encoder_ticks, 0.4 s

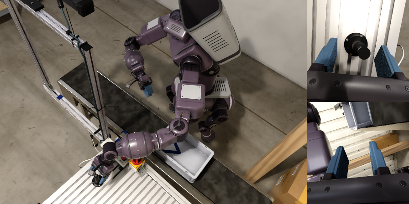R joints 98 19 -61 109 80 -41 -110, 463 277 131, -39 87 -31, 13 -28 -95, 40. L joints 42 94 -5 69 -110 57 41, 741 756 86, 40 38 -83, 68 -73 0, 70. Torso joints 55. Camera 555 1171 1346, -8 -56 -82, -100 5 6
3162,2261,1352,3287,2961,1583,799,40,2524,3115,1991,2837,796,2698,2517,70,55

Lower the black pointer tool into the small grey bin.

3162,2261,1352,3287,2961,1583,799,40,2560,3097,1973,2812,785,2701,2498,70,55
